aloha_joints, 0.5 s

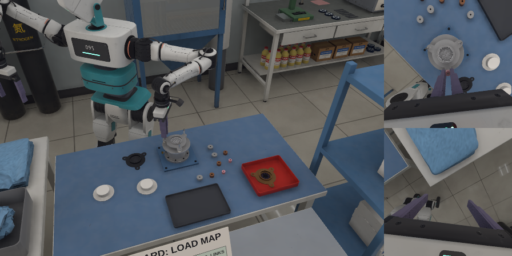R joints -27 130 23 115 -61 68 -144, 395 -321 227, 0 0 -100, 0 -100 0, 128. L joints 98 101 -101 126 87 -88 -56, 292 440 136, 0 0 -100, 99 15 0, 14. Torso joints 389. Base. Camera 1271 948 1068, -72 -27 -63, -35 94 0
[1.703, 1.759, -1.755, 2.195, 1.520, -1.541, -0.983, 0.11, -0.464, 2.262, 0.401, 2.008, -1.058, 1.190, -2.506, 1.00, 0.389, 0.000, 0.000, 0.000]

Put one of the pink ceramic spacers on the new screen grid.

[1.674, 1.754, -1.781, 2.190, 1.492, -1.493, -0.981, 0.00, -0.464, 2.261, 0.401, 2.009, -1.058, 1.190, -2.505, 1.00, 0.389, 0.000, 0.000, 0.000]
